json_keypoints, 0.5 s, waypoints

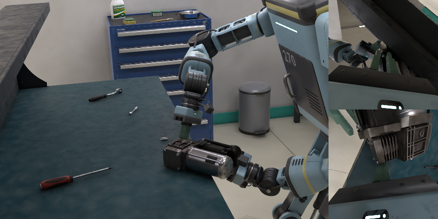R 473 -53 38, 30 29 -91, 62 66 42, 0. L 381 -5 5, 83 -41 37, 51 82 -25, 18. Base. Camera 712 1391 697, -12 -93 -34, -99 14 -5
{"right": {"points": [436.0, -88.4, 146.5, 466.4, -59.9, 33.5, 478.8, -46.6, 42.0]}, "left": {"points": [280.6, 44.2, -39.6, 390.5, 11.1, 0.3, 371.0, -20.4, 9.7]}, "base": [0.0, 0.0, 0.000]}

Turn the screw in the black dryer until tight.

{"right": {"points": [435.5, -87.6, 146.5, 465.9, -59.0, 33.5, 478.3, -45.8, 41.9]}, "left": {"points": [280.6, 43.4, -36.9, 389.7, 1.0, -5.5, 372.5, -9.7, 21.6]}, "base": [0.2, 0.1, 0.000]}
